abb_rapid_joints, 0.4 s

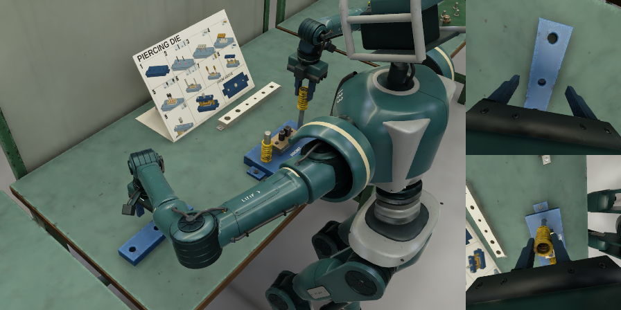R joints 89 47 -79 129 -84 99 -7, 338 -151 1000, 1 0 -100, -100 2 -1, 32. L joints 76 78 -88 103 -96 79 118, 406 420 873, 0 0 -100, 100 4 0, 92. Torso joints 385. Base. Camera -256 884 1834, 47 -56 -68, -76 -65 0
T_ROB_R: MoveAbsJ [89.2,46.7,-78.8,128.5,-84.1,98.8,-6.7], vmax, fine, tool0;
T_ROB_R: g_MoveTo 32.2;
T_ROB_L: MoveAbsJ [75.9,78.0,-88.3,103.1,-95.9,78.8,118.0], vmax, fine, tool0;
T_ROB_L: g_MoveTo 92.3;
Set_torso [385.4];
Set_base [0.0,0.0,0.0];

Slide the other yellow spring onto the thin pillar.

T_ROB_R: MoveAbsJ [88.0,47.0,-79.6,128.8,-85.9,98.0,-6.9], vmax, fine, tool0;
T_ROB_R: g_MoveTo 23.5;
Set_base [-0.2,0.0,0.0];
